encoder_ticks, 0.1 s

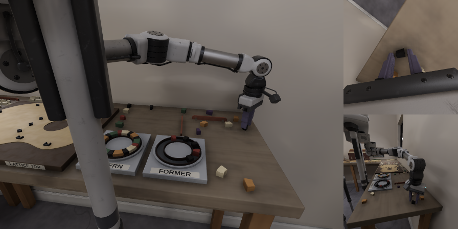R joints 47 93 103 58 81 80 42, 414 -642 887, -1 -1 -100, -58 82 0, 30. Torso joints 673. Base. Camera -157 -253 1220, 89 -14 -44, -14 -99 2
2579,3103,3217,2703,2965,2960,2521,30,673,0,0,2048

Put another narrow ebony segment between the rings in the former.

2581,3099,3219,2700,2968,2957,2523,0,673,0,0,2048
